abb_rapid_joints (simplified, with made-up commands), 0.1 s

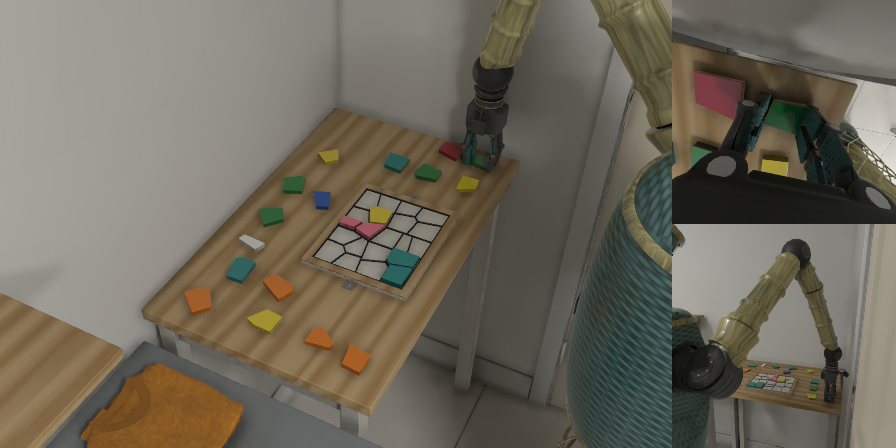R joints 139 11 -25 116 22 -23 43, 592 -492 22, 0 0 -100, -100 -1 0, 46. Torso joints 635. Base. Camera 28 978 1173, 41 -63 -66, -84 -55 -1
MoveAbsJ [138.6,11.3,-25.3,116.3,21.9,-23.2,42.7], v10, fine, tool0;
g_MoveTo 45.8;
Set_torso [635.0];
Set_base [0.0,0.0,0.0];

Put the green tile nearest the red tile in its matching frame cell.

MoveAbsJ [139.0,11.1,-25.5,116.4,21.9,-23.5,42.7], v20, fine, tool0;
g_MoveTo 43.8;
Set_base [0.1,0.0,0.0];
